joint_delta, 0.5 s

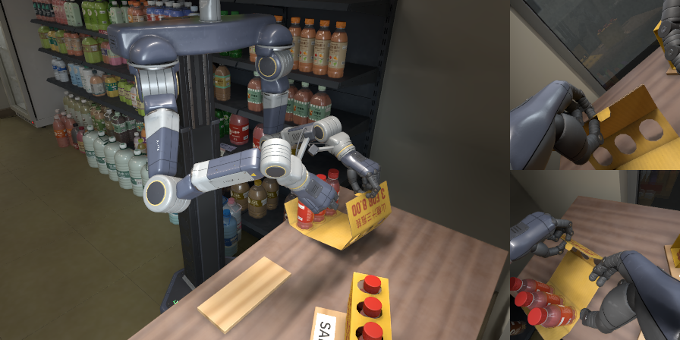R joints 21 45 -50 85 66 -83 36, 468 32 216, -52 53 -66, 85 41 -34, 44, tips 15 17 124, 24 77 125, 6 76 125, -10 40 66, -21 39 59. L joints 22 5 -27 113 -4 -59 6, 526 181 173, 37 0 -93, -93 0 -37, 0, tips 18 -42 105, 19 -55 107, 6 -45 63, -10 -43 56, -22 -42 51. Torso joints 629. Base. Camera 990 -604 735, -68 55 -48, 63 78 1

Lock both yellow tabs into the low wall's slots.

R500500500500500500500501t500500500m500500500l500500500 L486568501435510503526501t502489493i503512493m500500500r500500500l500500500 B469500500
